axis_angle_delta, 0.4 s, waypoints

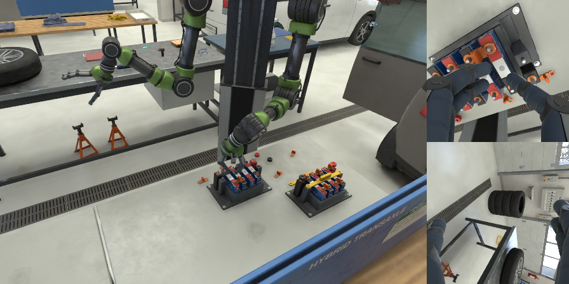R 337 -672 389, 44 -76 -47, 24 -41 88, 126, tips 0 -75 146, 12 74 147, -12 74 147. L 428 22 156, -5 6 -100, 12 -99 -6, 19, tips 0 19 146, 12 -16 146, -12 -18 146. Base. Camera 1259 95 911, -79 -15 -60, -20 98 3

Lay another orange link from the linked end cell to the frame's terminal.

right position: 0.0 -0.1 0.0; index: 0.0 0.0 0.0; middle: 0.0 0.0 0.0
left position: -4.1 -11.2 -3.1; rotation: -0.12 0.00 0.99 2.8; gripper: 1.9; thumb: 0.0 0.0 0.0; index: 0.0 0.0 0.0; middle: 0.0 0.0 0.0
